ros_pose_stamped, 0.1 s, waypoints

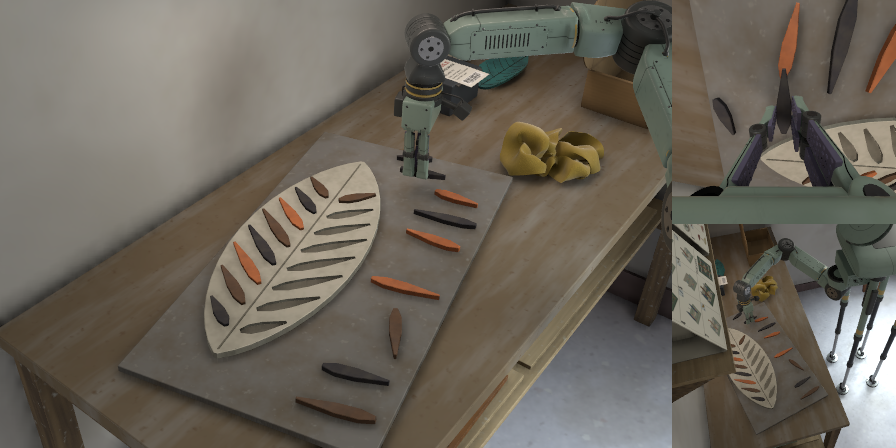R 737 -4 73, 0 0 -100, -40 92 0, 18. Base. Camera -6 1050 917, 53 -59 -61, -74 -67 1
pose: {position: {x: 0.7370, y: -0.0038, z: 0.0728}, orientation: {x: 0.202, y: -0.979, z: 0.000, w: 0.002}}
gripper: {position: 0.0184}
base: {forward: 0.0000, left: 0.0000, turn_left: 0.000}

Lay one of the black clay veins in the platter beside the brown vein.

pose: {position: {x: 0.7586, y: 0.0758, z: 0.0756}, orientation: {x: 0.348, y: -0.938, z: 0.002, w: -0.002}}
gripper: {position: 0.0135}
base: {forward: 0.0006, left: 0.0007, turn_left: 0.000}
